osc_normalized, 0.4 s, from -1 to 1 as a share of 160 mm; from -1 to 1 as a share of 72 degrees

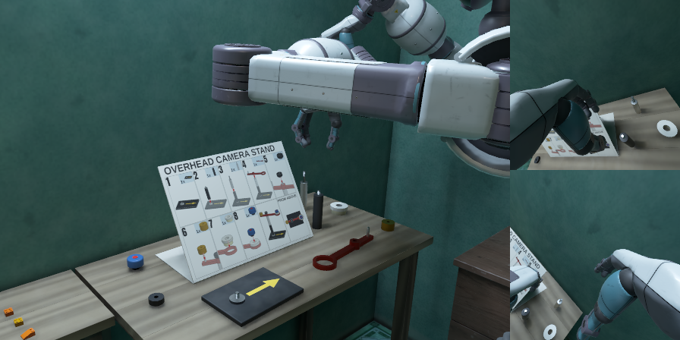R 591 -383 468, 0 0 -100, 100 0 0, 119, tips 21 -14 152, 34 130 154, 9 130 155. L 561 -216 279, 0 1 -100, -100 0 0, 54, tips 22 -21 153, 34 -95 154, 9 -95 154. Camera 33 1043 627, 48 -82 -31, -86 -51 1

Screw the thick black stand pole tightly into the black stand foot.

[0.001, 0.000, 0.000, 0.000, 0.000, 0.000, -1.00, 0.000, 0.000, 0.000, 0.000, 0.000, 0.000, 0.000, 0.000, 0.000, -0.041, -0.107, -0.471, -0.002, -0.001, -0.006, 0.09, 0.000, 0.000, 0.000, 0.000, 0.000, 0.000, 0.000, 0.000, 0.000]
